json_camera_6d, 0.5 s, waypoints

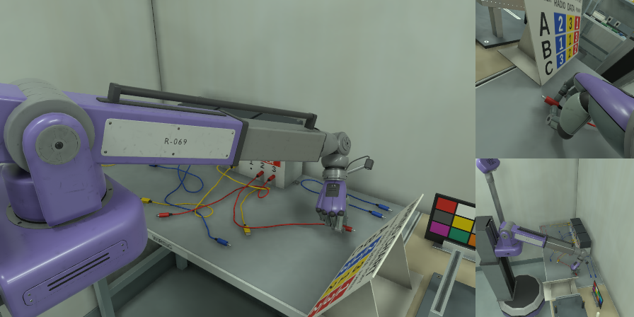R 281 192 1024, 25 89 39, -42 46 -78, 0, tips 18 36 104, 19 59 104, 7 32 73, -8 28 67, -16 30 58. Base. Camera 1423, -2 -89 -46
{"arm": {"position": [0.281, 0.192, 1.024], "rotation": [0.875, -0.032, -0.483, -0.417, 0.458, -0.785], "gripper": 0.000, "thumb": [0.018, 0.036, 0.104], "index": [0.019, 0.059, 0.104], "middle": [0.007, 0.032, 0.073], "ring": [-0.008, 0.028, 0.067], "little": [-0.016, 0.030, 0.058]}, "base": [0.000, 0.000, 0.000]}

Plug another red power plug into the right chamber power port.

{"arm": {"position": [0.281, 0.181, 1.018], "rotation": [0.875, -0.033, -0.483, -0.417, 0.458, -0.785], "gripper": 0.000, "thumb": [0.018, 0.038, 0.103], "index": [0.020, 0.055, 0.102], "middle": [0.007, 0.033, 0.073], "ring": [-0.008, 0.029, 0.065], "little": [-0.016, 0.031, 0.060]}, "base": [0.000, 0.000, 0.000]}
